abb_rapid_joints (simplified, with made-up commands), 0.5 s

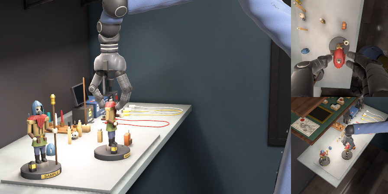R joints 131 22 -124 92 -72 37 -43, 814 -120 201, 0 1 -100, -95 -31 0, 41, tips 0 -33 176, 15 31 178, -15 31 178. Torso joints 499. Base. Camera -166 1153 548, 54 -82 -20, -84 -55 -2
MoveAbsJ [131.5,21.7,-124.2,91.8,-72.2,37.5,-43.5], v10, fine, tool0;
g_MoveTo 41.5;
Set_thumb [0.0,-33.3,176.4];
Set_index [15.2,30.5,178.0];
Set_middle [-15.2,30.7,178.1];
Set_torso [499.1];
Set_base [0.0,0.0,0.0];

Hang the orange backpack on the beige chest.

MoveAbsJ [131.8,21.5,-124.2,91.4,-72.5,37.9,-43.9], v10, fine, tool0;
g_MoveTo 49.8;
Set_thumb [0.0,-37.0,176.4];
Set_index [15.2,34.8,177.9];
Set_middle [-15.2,35.0,178.0];
